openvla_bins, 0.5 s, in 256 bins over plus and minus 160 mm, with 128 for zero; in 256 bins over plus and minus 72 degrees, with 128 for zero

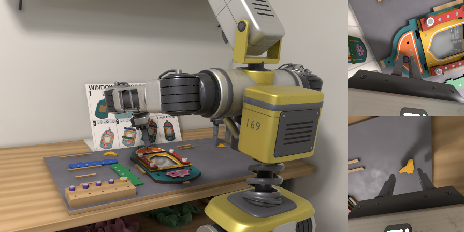R 215 98 1499, -7 97 24, 86 -6 50, 58. L -109 108 1359, 19 95 24, 0 25 -97, 16. Base. Camera 509, 7 -97 -25

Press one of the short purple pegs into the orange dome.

128 128 128 128 128 128 134 128 147 133 128 128 128 0 128 128 128
